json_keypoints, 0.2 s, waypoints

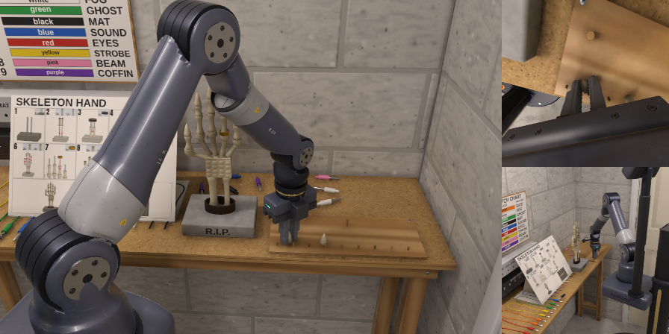R 468 -225 21, 1 0 -100, 76 -64 1, 14. Base. Camera -329 -404 674, 82 28 -50, 31 -95 -1
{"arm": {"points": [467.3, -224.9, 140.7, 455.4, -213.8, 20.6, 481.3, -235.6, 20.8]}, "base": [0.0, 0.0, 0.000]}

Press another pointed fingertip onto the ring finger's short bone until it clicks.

{"arm": {"points": [468.3, -225.5, 140.4, 460.7, -218.9, 20.4, 476.0, -231.7, 20.4]}, "base": [-0.2, -0.5, 0.000]}
